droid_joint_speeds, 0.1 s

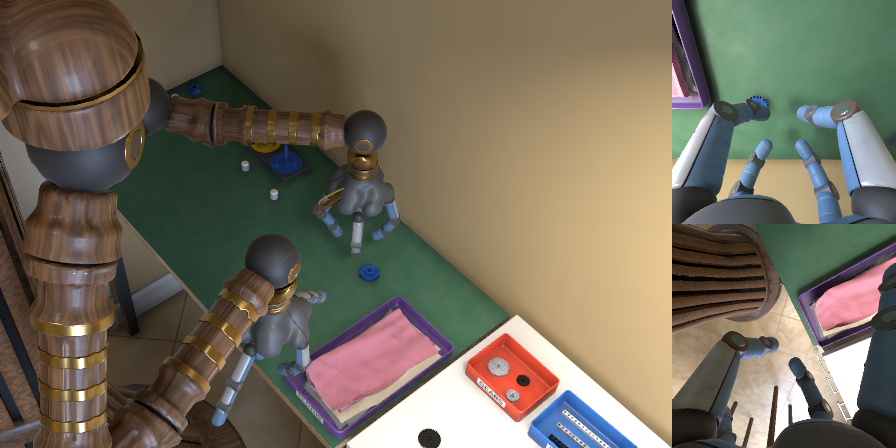R joints -53 -37 27 135 19 -99 91, 299 -214 974, -1 5 -100, 54 -84 -5, 28, tips 0 -24 179, 146 0 157, 0 24 179, -146 0 158. L joints 21 16 -51 82 12 -92 1, 599 74 867, 0 1 -100, -88 47 1, 59, tips 0 39 179, 40 0 179, 0 -40 179, -39 0 179. Torso joints 623. Base. Camera 21 -1018 2297, 29 59 -75, 91 -41 3

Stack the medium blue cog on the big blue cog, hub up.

[0.00, 0.00, 0.00, 0.00, 0.00, 0.00, 0.00, 0.86, 0.000, 0.000, 0.000, 0.000, 0.000, 0.000, 0.000, 0.000, 0.000, 0.000, 0.000, 0.000, -0.41, 0.21, 0.01, -0.42, 0.17, 0.25, 0.31, 0.70, 0.000, 0.000, 0.000, 0.000, 0.000, 0.000, 0.000, 0.000, 0.000, 0.000, 0.000, 0.000, 0.000, 0.000, 0.000, 0.00]
